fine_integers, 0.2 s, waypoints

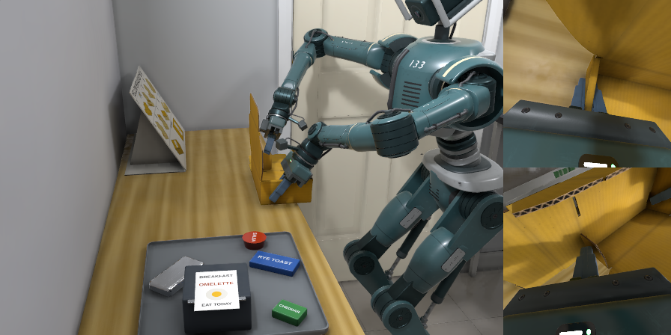R 496 -148 843, 39 48 -78, 3 84 54, 0. L 517 105 826, 61 -3 -79, -4 -100 0, 9. Base. Camera 757 1356 1425, -13 -92 -38, -99 15 -1
49572,-14823,84265,2001,26471,7598,0,51710,10451,82594,29559,-536,10162,876,0,0,0

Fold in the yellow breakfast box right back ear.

49349,-12367,84245,1575,26676,4898,42,51702,10443,82188,29552,-363,10303,426,8,0,0
